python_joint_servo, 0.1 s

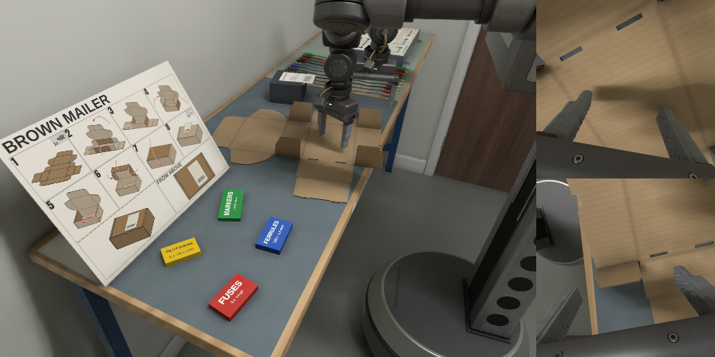R joints 95 6 -111 116 -69 -5 101, 400 -59 90, 0 0 -100, 99 12 0, 109. L joints 91 7 -118 98 -62 -3 57, 472 78 33, 0 0 -100, 84 -54 0, 78. Torso joints 813. Base. Camera 339 984 566, 27 -75 -60, -94 -33 -1
right.servo_j([1.660, 0.104, -1.946, 2.024, -1.202, -0.080, 1.771])
right.gripper.move(0.109)
left.servo_j([1.584, 0.130, -2.059, 1.705, -1.089, -0.047, 0.987])
left.gripper.move(0.078)
torso.move(0.813)
base.move(0.000, 0.000, 0.000)

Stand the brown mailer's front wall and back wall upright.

right.servo_j([1.610, 0.101, -1.974, 1.995, -1.189, -0.127, 1.744])
left.servo_j([1.552, 0.123, -2.071, 1.679, -1.075, -0.067, 0.970])
